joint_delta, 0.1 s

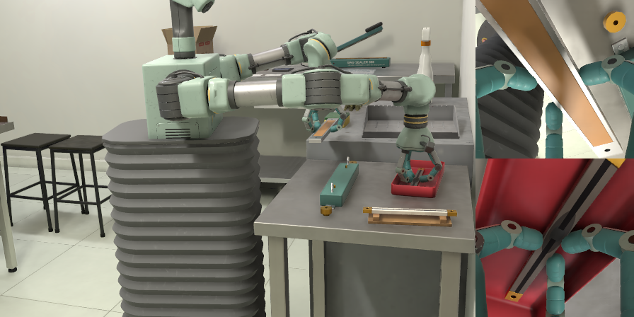R joints 95 15 -106 52 -107 97 24, 646 -142 3, 0 0 -100, -95 30 0, 18, tips 0 -21 132, 13 8 131, -13 8 131. L joints 102 20 -88 112 -114 112 43, 410 34 105, 0 0 -100, 97 -23 0, 40, tips 0 33 134, 22 -13 132, -22 -13 132. Torso joints 360. Base. Camera 377 -1649 483, -12 96 -26, 99 11 -5

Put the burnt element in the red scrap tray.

R500500500501500499501485t500505498i499496499m500497499 L501500500500500500500485t500489495i497509497m503509497 B500500500
